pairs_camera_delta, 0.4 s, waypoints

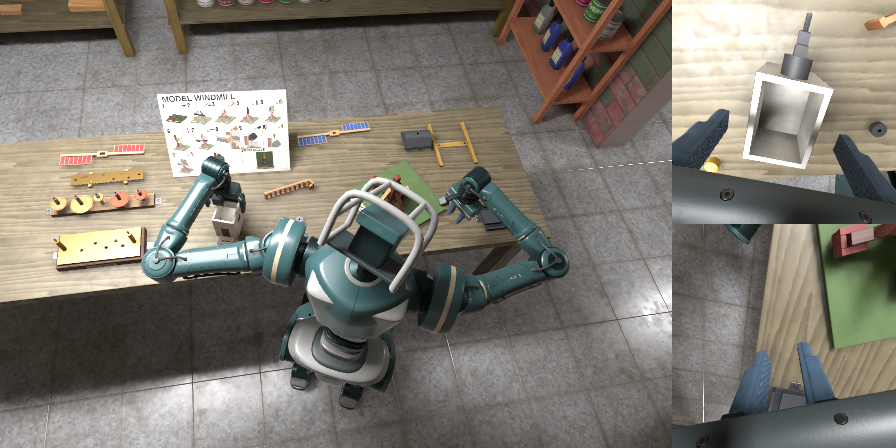R 385 -27 1521, -7 47 88, -55 -76 36, 28. L -354 -58 1511, -7 46 88, 99 17 -1, 104. Base. Camera 1472, 7 -46 -88

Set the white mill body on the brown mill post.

R: position x=+0 y=+0 z=+0 | L: position x=-4 y=+23 z=+47 rotation rx=+0.5 ry=+0.0 rz=+0.1 | base forward=+0 left=+0 turn_left=+0.0
